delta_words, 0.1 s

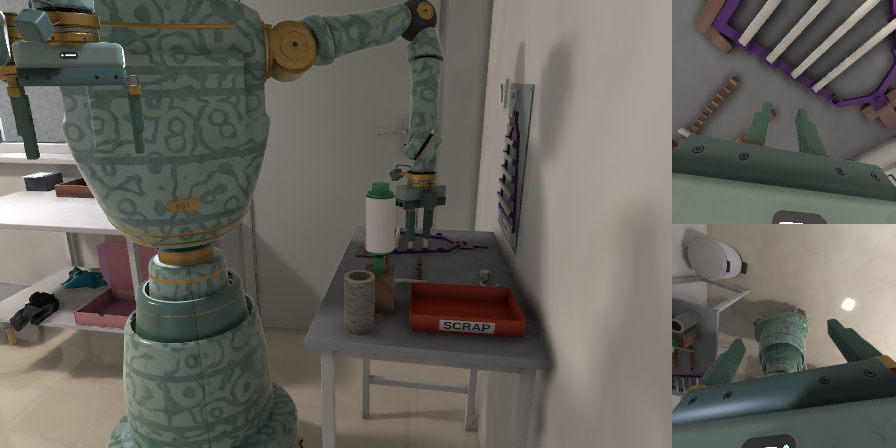R -314 77 589, 0 100 0, -94 0 -35, 110. L 192 355 1051, -1 100 0, 92 1 39, 33. Base. Camera 416, 0 30 96, 100 1 0

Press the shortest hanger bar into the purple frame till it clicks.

R right 0 L left 14 up 1 near 39 ccw 15 B500500500
